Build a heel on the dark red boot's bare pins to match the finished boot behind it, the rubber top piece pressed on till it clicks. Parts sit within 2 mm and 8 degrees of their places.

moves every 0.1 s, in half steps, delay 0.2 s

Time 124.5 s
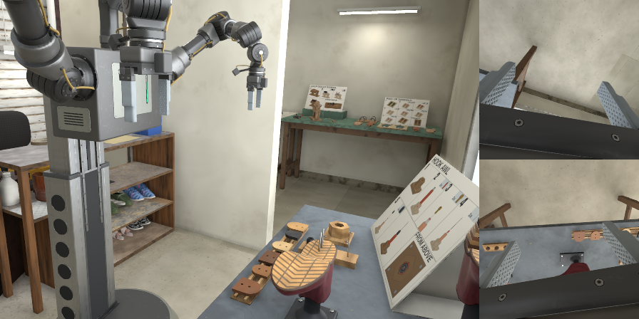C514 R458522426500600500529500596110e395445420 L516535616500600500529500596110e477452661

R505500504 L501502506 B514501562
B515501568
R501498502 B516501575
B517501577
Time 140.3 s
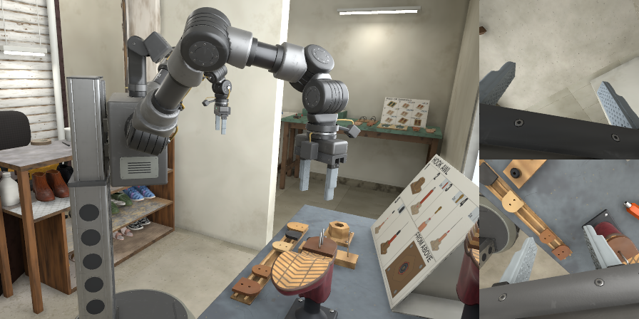C514 R547564443500600499555499416063e483483444 L479573681500600500470500595110e420489697

R509536617502562500500
R509544616502562500500
R509550613502562500500
R507560608502560500500
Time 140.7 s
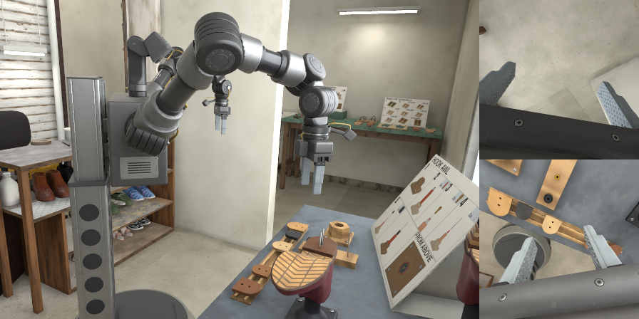C514 R549570467500600499516499401063e490485448 L479573681500600500470500595110e420489697

R508572600502558500500
R508584592502552500500
R507594580502540500500
R505598566500526500500
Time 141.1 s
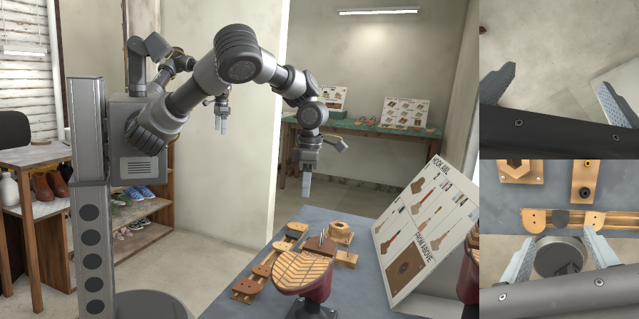C514 R551581488500600499475499403063e501490456 L479573681500600500470500595110e420489697

R502592546e549554528
R503576526
R502544508
R500518502502500498500
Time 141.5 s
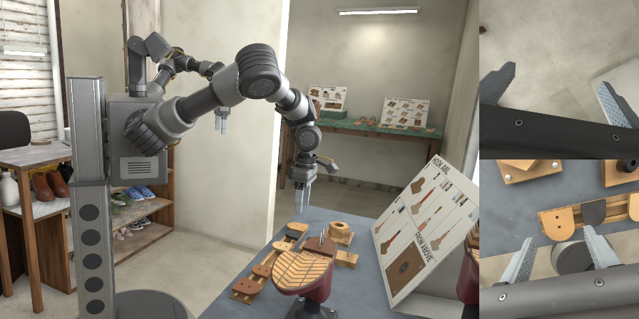C514 R552599502499600499456499410063e512499464 L479573681500600500470500595110e420489697

hold
hold
hold
R498518496
